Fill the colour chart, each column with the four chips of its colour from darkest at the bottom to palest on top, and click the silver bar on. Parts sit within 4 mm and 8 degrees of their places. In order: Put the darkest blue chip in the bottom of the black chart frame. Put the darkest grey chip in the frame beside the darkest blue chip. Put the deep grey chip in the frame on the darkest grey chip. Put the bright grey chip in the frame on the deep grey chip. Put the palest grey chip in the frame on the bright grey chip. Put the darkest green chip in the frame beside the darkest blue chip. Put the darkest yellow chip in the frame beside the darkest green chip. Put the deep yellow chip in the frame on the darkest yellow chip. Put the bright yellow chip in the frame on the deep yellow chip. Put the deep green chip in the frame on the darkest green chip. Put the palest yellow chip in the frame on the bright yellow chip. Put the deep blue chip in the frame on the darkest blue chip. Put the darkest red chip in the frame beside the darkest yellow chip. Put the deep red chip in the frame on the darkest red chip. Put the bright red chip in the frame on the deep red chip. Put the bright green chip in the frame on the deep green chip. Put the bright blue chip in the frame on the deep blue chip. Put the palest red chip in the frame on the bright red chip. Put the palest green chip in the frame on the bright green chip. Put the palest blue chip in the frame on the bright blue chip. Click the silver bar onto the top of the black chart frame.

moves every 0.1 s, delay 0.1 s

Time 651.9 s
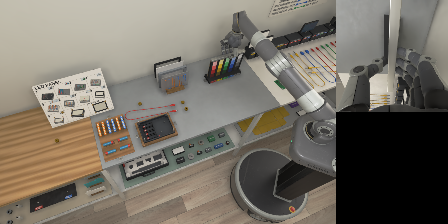C557 R607779550499600502464498593023t500477676i530523679m500523678r470523678e638707455

Rm500515500r500515500
hold
hold
hold
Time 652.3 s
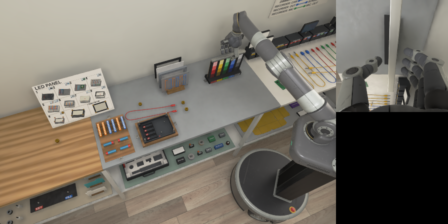C557 R607779550499600502464498593057t500460676i530540679m500540678r470540678e639707455

Rt500499500
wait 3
R500499500
R500494500
R501488499
R501481497
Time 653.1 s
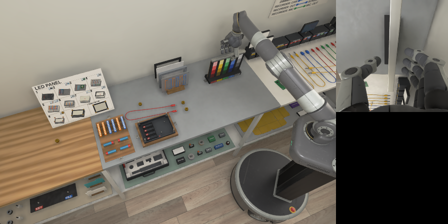C557 R607778550499600502464498593060t500458676i530541679m500541678r470541678e639707455

R502475495
R504470488
R507468481
R510470474
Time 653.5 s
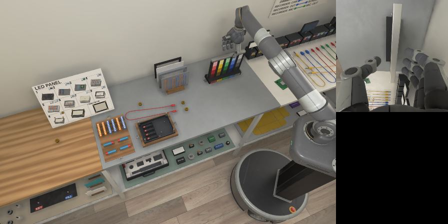C557 R608768547499600502464497593060t500458676i530541679m500541678r470541678e640701452

R512475470
R513480468e500472465
R513483466
R512486468
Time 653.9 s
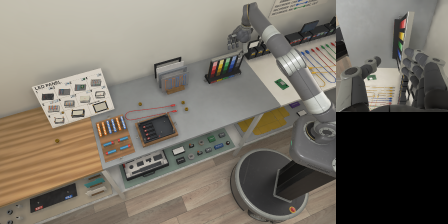C557 R613756535498600503464497593060t500458676i530541679m500541678r470541678e641687438

R511489472
R508493478
R506495484
R504497490
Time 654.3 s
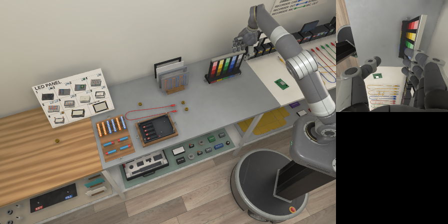C557 R617751522498600503464497593060t500458676i530541679m500541678r470541678e644678425

R502498495
hold
hold
hold
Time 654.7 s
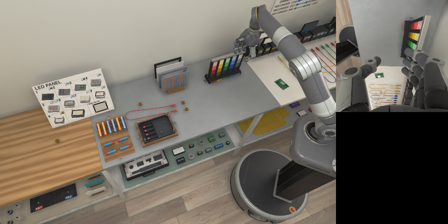C557 R618750519499600502464497593060t500458676i530541679m500541678r470541678e645676423

R501500500
hold
hold
hold
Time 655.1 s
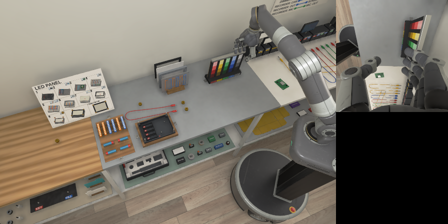C557 R619750519499600502464498593060t500458676i530541679m500541678r470541678e645676423

hold
hold
hold
hold
